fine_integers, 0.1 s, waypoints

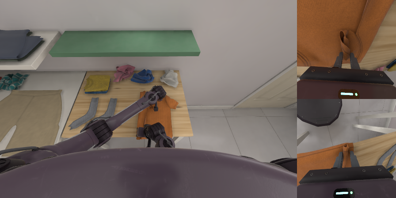R 296 43 25, 17 37 -91, 0 93 37, 22. L 552 -13 26, 36 23 -90, 0 97 25, 22. Base. Head 0 58. Camera 123 0 719, 53 0 -85, 0 -100 0
29622,4277,2476,441,29177,5630,2198,55169,-1272,2646,645,27551,3430,2233,0,0,0,-14,10130

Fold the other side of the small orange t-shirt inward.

29637,1835,2152,245,29484,2927,2199,52901,-3990,2277,345,27980,2146,2233,-45,-7,1,-51,10130
